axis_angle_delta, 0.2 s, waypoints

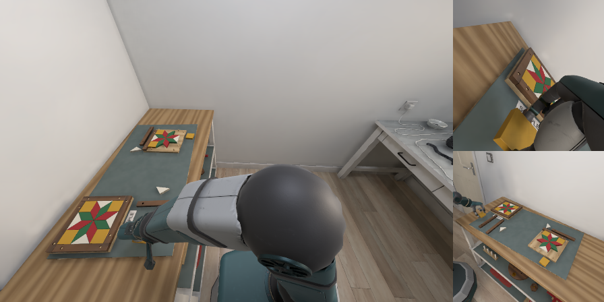R 176 499 79, 21 11 -97, 0 99 11, 30, tips 15 13 124, 15 74 126, 7 43 69. Base. Camera 21 177 680, 71 4 -71, 6 -100 0

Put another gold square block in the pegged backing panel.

position: 0.3 5.2 0.0; rotation: 0.97 -0.21 0.09 5.7; gripper: 1.6; thumb: 0.0 0.4 0.0; index: 0.0 -0.5 -0.1; middle: 0.0 0.0 0.0
base: 0.0 0.0 0.0
